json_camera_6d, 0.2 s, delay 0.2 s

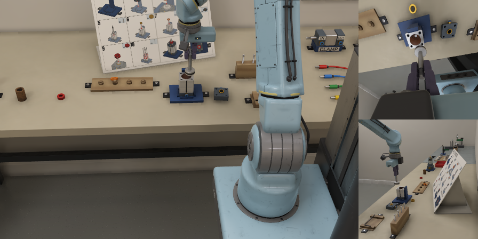R 28 -198 1339, -1 76 65, 100 -2 4, 11. Camera 901, 1 -75 -66
{"arm": {"position": [0.028, -0.198, 1.339], "rotation": [-0.046, -0.651, 0.757, 0.999, -0.024, 0.040], "gripper": 0.011}}

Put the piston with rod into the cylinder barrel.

{"arm": {"position": [0.018, -0.200, 1.363], "rotation": [-0.045, -0.654, 0.755, 0.999, -0.023, 0.039], "gripper": 0.000}}
